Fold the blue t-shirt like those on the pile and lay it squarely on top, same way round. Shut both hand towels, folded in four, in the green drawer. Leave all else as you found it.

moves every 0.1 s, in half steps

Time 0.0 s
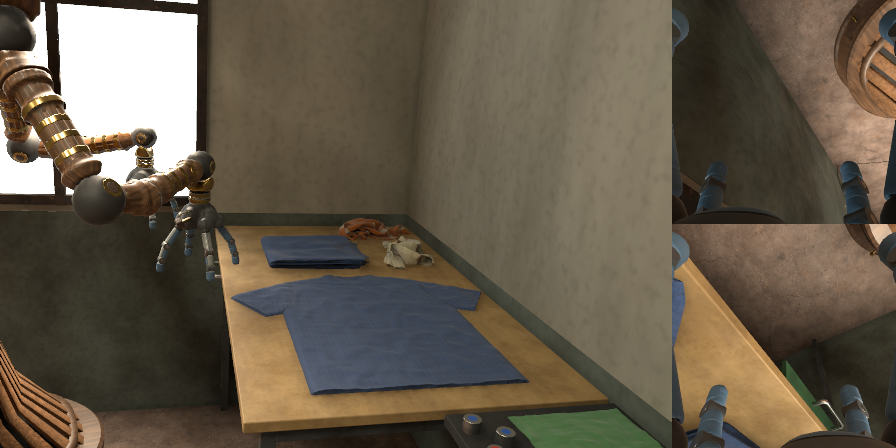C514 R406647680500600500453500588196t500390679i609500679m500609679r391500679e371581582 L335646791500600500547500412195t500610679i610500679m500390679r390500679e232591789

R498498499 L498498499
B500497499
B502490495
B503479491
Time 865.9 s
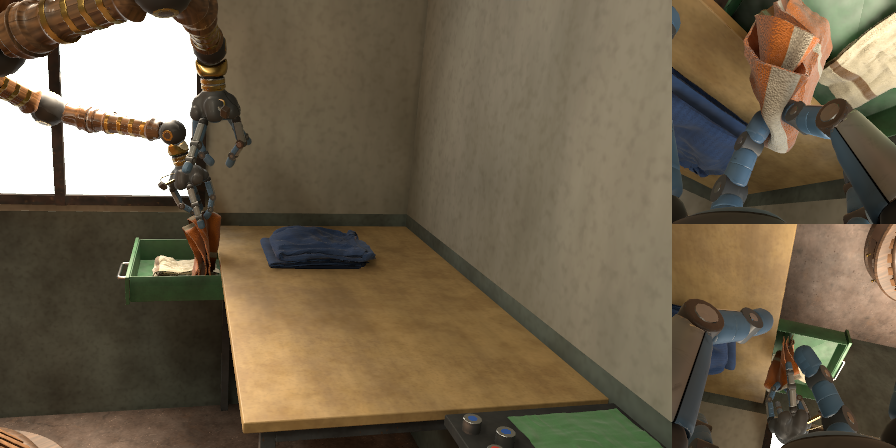C514 R424567653509599510407504538035t500473679i644500660m500527679r355500659e414471544 L391632755530595507407531479004t500506678i616500677m510483679r385500677e266554761

hold
hold
hold
hold
hold
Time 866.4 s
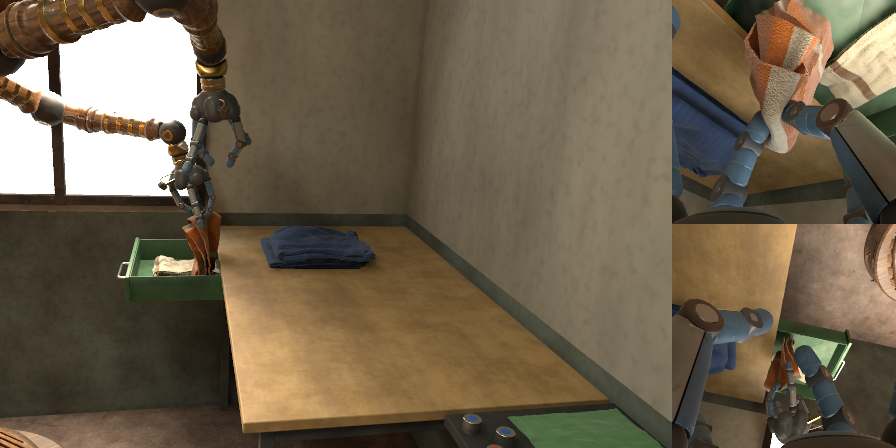C514 R424567653509599510407504538035t500473679i644500660m500527679r355500659e414471544 L391632755530595507407531479004t500506678i616500677m510483679r385500677e266554761

hold
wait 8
L497502498501498498500
L494508498
L494512498501500498500
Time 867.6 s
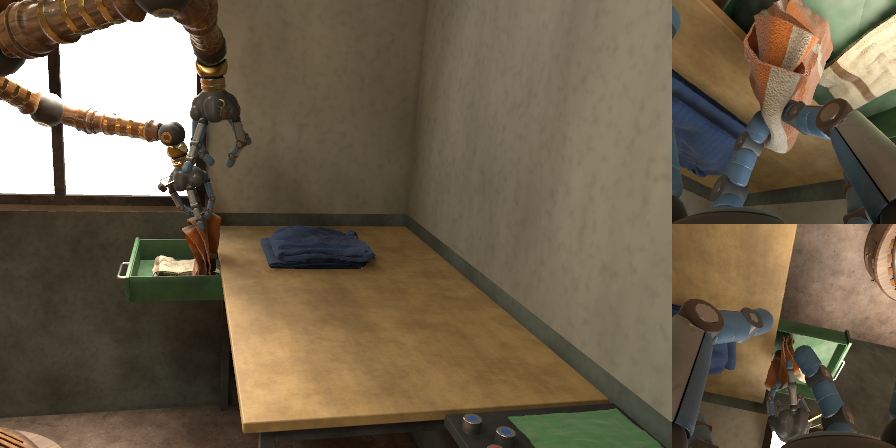C514 R424567653509599510407504538035t500473679i644500660m500527679r355500659e414471544 L391633754531595507408532478004t500506678i616500677m510483679r385500677e265554760

L493512500501500496500
L491512499
L490510498501500496500
L491510496501500496500
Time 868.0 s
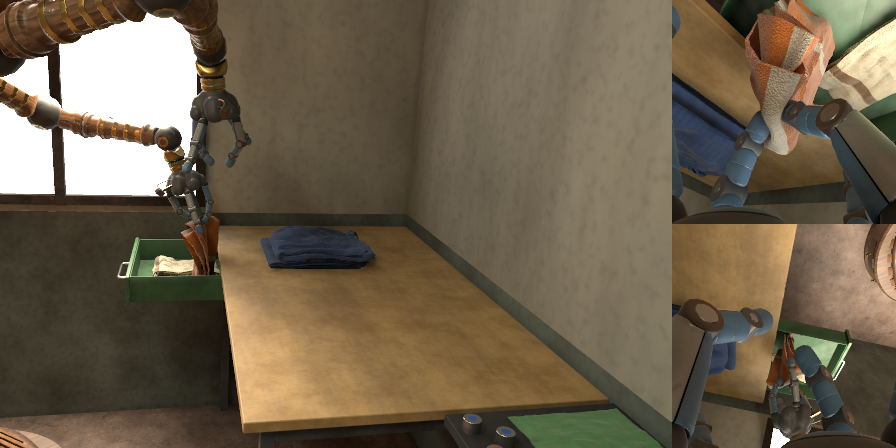C514 R424567653509599510407504538035t500473679i644500660m500527679r355500659e414471544 L390636754533594508409534479004t500506678i616500677m510483679r385500677e263557760

L486510495501500496500
L483510496502500494500
L481510496
L479510495501500496500
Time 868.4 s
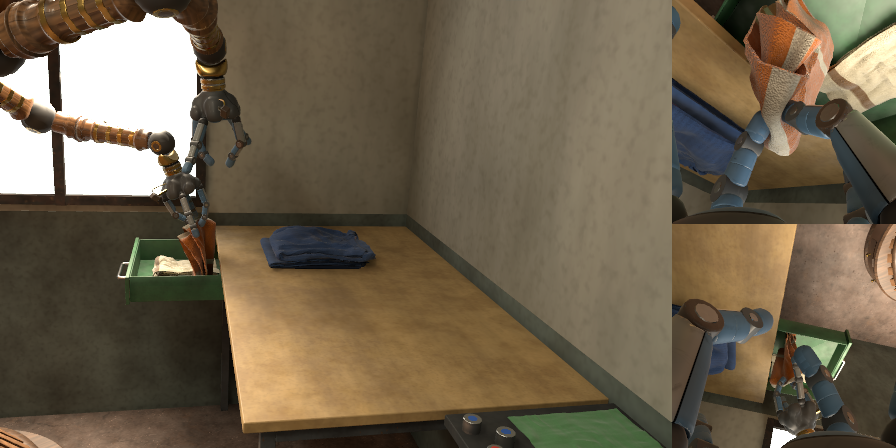C514 R424567653509599510407504538035t500473679i644500660m500527679r355500659e414471544 L387639753536593509410537479004t500506678i616500677m510482679r385500677e258560760

L478510497502500494500
L478512497502500494500e477512501
L481510496502498494500
L483510496500500493500
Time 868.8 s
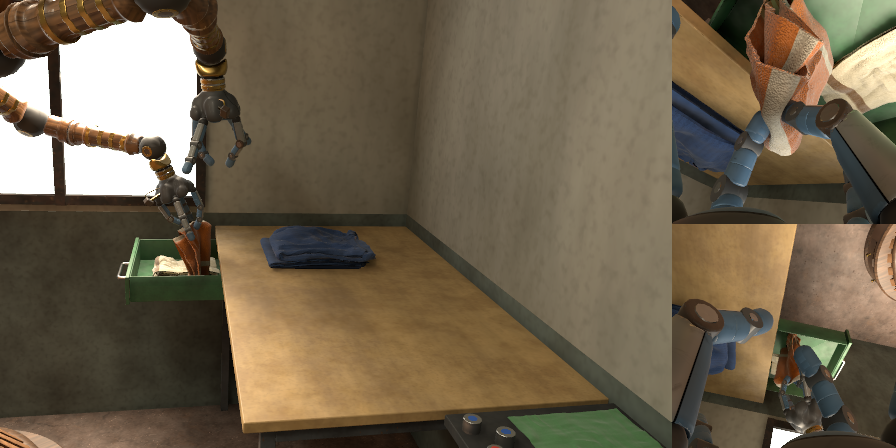C514 R424567653509599511407504538035t500473679i644500660m500527679r355500659e414472544 L383641752541591510412542479004t500506678i616500677m510482679r385500677e252563760

L481512496500500493500
L482512497502500494500
L485512497502500494500
L486512495501500496500
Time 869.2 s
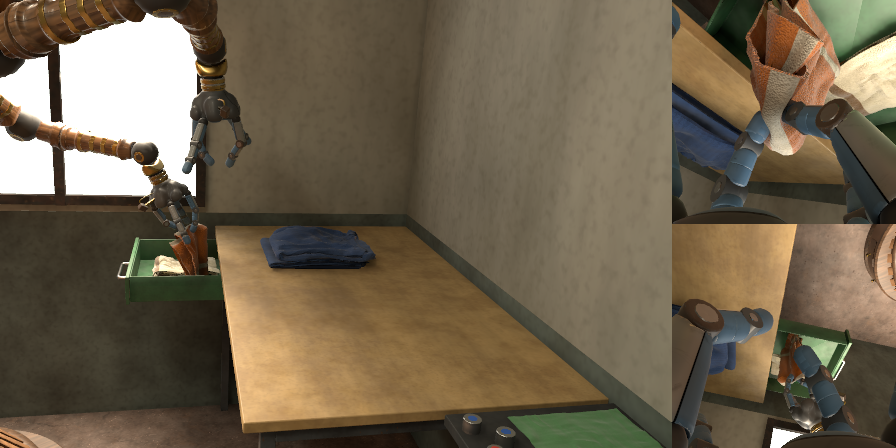C514 R424567653509599510407504538035t500473679i644500660m500527679r355500659e414472544 L380645752544589511413546480004t500506678i616500677m510482679r385500677e247567759

L485510497501500496500
L486510495501500496500
L488510496502500494500
L488508499
